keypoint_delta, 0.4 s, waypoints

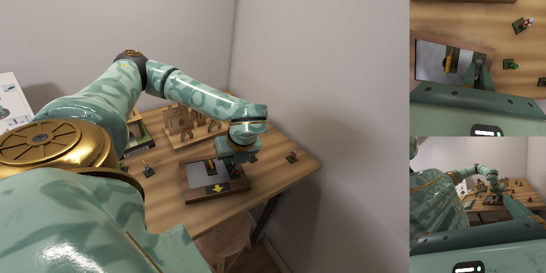R 295 185 -38, -72 7 69, 70 11 71, 110. L 78 433 360, -5 95 29, 97 -1 22, 13. Base. Head 55 43. Camera 1329, 0 68 73, 100 0 0

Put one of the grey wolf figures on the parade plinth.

R500500500 L500499501513501501489501496 B500500500
